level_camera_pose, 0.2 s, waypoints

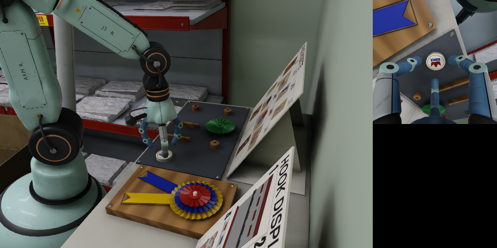R -86 456 695, 1 100 -1, -18 1 98, 61, tips 0 -39 146, 33 20 147, -33 20 147. Camera 498, -2 49 87, 100 5 0
R478614424501600499482501598061t500500500i500500500m500500500

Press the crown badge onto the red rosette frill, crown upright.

R478616425500600500476500597062
